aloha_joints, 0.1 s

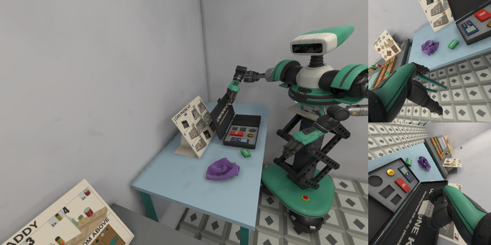R joints 50 74 -23 129 77 -74 -9, 461 -248 234, 25 -23 -94, 65 76 -1, 40, tips 14 19 124, 23 74 125, 6 75 125, -10 43 56, -22 42 51. L joints 66 91 -62 126 80 -51 14, 449 296 134, 0 1 -100, -91 41 0, 96, tips 15 12 123, 21 -106 124, 4 -106 125, -13 -107 122, -28 -104 102. Torso joints 230. Base. Camera 1069 761 669, -21 -87 -44, -94 29 -15
[1.159, 1.593, -1.079, 2.199, 1.390, -0.889, 0.243, 1.00, 0.015, 0.012, 0.123, 0.021, -0.106, 0.124, 0.004, -0.106, 0.125, -0.013, -0.107, 0.122, -0.028, -0.104, 0.102, 0.866, 1.296, -0.410, 2.254, 1.345, -1.294, -0.149, 0.42, 0.014, 0.019, 0.124, 0.023, 0.074, 0.125, 0.006, 0.075, 0.125, -0.010, 0.043, 0.056, -0.022, 0.042, 0.051, 0.230, 0.000, 0.000, 0.000]

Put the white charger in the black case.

[1.159, 1.594, -1.079, 2.200, 1.391, -0.888, 0.242, 1.00, 0.015, 0.012, 0.123, 0.021, -0.106, 0.124, 0.004, -0.106, 0.125, -0.013, -0.107, 0.122, -0.028, -0.104, 0.102, 0.788, 1.209, -0.534, 2.311, 1.063, -1.255, 0.043, 0.26, 0.016, 0.046, 0.117, 0.022, 0.060, 0.122, 0.006, 0.061, 0.121, -0.011, 0.043, 0.055, -0.022, 0.042, 0.051, 0.230, 0.000, 0.000, 0.000]
